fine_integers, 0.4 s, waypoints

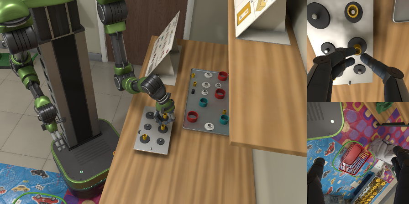R 174 -219 687, 34 0 -94, 94 0 34, 126, tips 0 -75 146, 12 74 147, -12 74 147. L 529 229 917, 0 0 -100, 82 57 0, 8, tips 0 13 145, 12 -12 146, -12 -12 146. Base. Camera 1243 -374 2012, -56 42 -72, 57 82 3
17393,-21921,68673,20298,20306,3572,12610,0,-7486,14559,1152,7369,14672,-1152,7369,14672,52896,22851,91685,14553,27828,39,849,0,1339,14460,1152,-1218,14602,-1151,-1222,14587,0,0,0

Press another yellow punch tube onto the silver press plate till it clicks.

17378,-21931,68650,20298,20304,3577,12610,0,-7483,14560,1151,7360,14675,-1152,7360,14675,53011,23298,91858,14440,27887,41,1804,0,1920,14570,1152,-1800,14649,-1152,-1808,14621,0,2,0
